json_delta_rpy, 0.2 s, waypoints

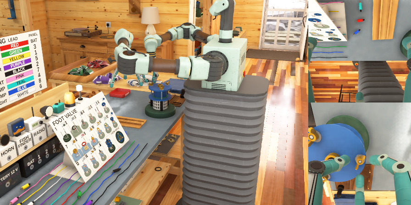R 509 -210 996, 0 0 -100, 86 -51 0, 42, tips 0 -29 147, 25 15 147, -25 15 147. L 512 136 1083, 0 0 -100, 48 -88 0, 142, tips 0 88 144, 76 -44 143, -76 -44 143. Base. Camera -234 1593 1601, 35 -86 -36, -93 -37 -1

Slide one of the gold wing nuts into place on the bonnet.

{"right": {"position": {"x": 0.9, "y": 0.1, "z": -15.2}, "rotation": {"roll": 0.0, "pitch": 0.0, "yaw": 0.2}, "thumb": {"thumb_x": 0.0, "thumb_y": 0.3, "thumb_z": 0.0}, "index": {"index_x": 0.0, "index_y": -0.2, "index_z": 0.0}, "middle": {"middle_x": 0.0, "middle_y": -0.4, "middle_z": 0.1}}, "left": {"position": {"x": 0.1, "y": 0.0, "z": -0.1}, "index": {"index_x": 0.0, "index_y": 0.3, "index_z": 0.0}, "middle": {"middle_x": 0.1, "middle_y": 0.0, "middle_z": 0.1}}}
